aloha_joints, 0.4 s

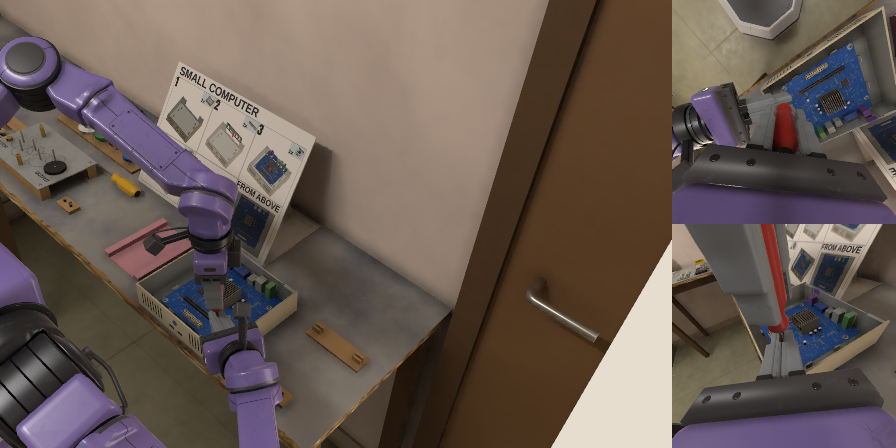R joints 14 74 129 125 137 16 -95, 415 -114 89, 40 86 -31, 91 -42 1, 4. L joints 111 -3 69 87 89 83 -166, 413 -112 154, 0 -1 -100, 70 72 0, 27. Torso joints 755. Base. Camera -56 -701 974, 60 45 -66, 65 -75 8
[1.931, -0.053, 1.209, 1.520, 1.552, 1.455, -2.895, 0.29, 0.245, 1.286, 2.250, 2.187, 2.386, 0.278, -1.665, 0.05, 0.755, 0.000, 0.000, 0.000]

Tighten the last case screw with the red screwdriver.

[1.928, -0.056, 1.206, 1.511, 1.558, 1.464, -2.902, 0.45, 0.250, 1.278, 2.245, 2.187, 2.383, 0.283, -1.660, 0.06, 0.755, 0.000, 0.000, 0.000]
